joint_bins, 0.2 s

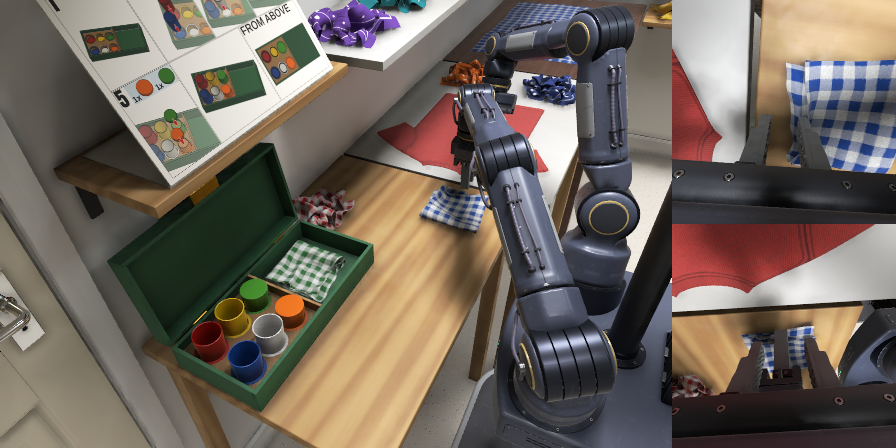R joints -8 17 -54 88 18 86 -137, 371 -398 119, 0 44 -90, -100 -1 0, 41. L joints -57 77 6 36 -16 85 64, 378 -315 44, 0 0 -100, -1 100 0, 26. Torso joints 331. Base. Camera 93 744 802, 42 -65 -64, -87 -49 -8

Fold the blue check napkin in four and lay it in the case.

128 128 128 128 128 128 128 94 129 126 128 129 129 129 128 61 128 128 128 128
